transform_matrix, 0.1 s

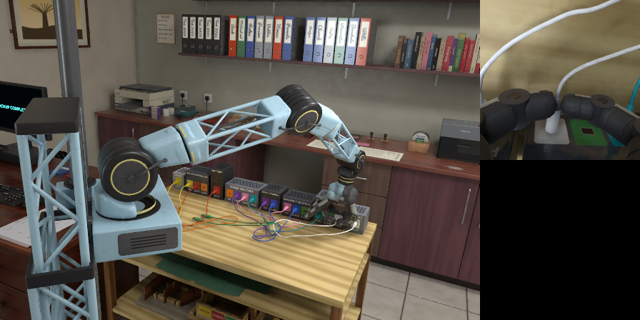R 872 247 845, -9 6 -99, -76 65 11, 2, tips 0 -15 158, 30 111 168, 0 10 159, -30 114 165. Base. Camera -8 -985 1565, 33 89 -31, 94 -34 4
matrix: -0.649 -0.756 -0.087 0.872 -0.761 0.646 0.062 0.247 0.009 0.106 -0.994 0.845; gripper: 0.002; thumb: 0.000 -0.015 0.158; index: 0.030 0.111 0.168; middle: 0.000 0.010 0.159; ring: -0.030 0.114 0.165
base: 0.000 0.000 0.000

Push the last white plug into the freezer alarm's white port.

matrix: -0.644 -0.761 -0.085 0.873 -0.765 0.641 0.063 0.247 0.007 0.106 -0.994 0.847; gripper: 0.017; thumb: 0.000 -0.022 0.158; index: 0.030 0.124 0.158; middle: 0.000 0.019 0.160; ring: -0.030 0.128 0.153
base: 0.000 0.000 0.001
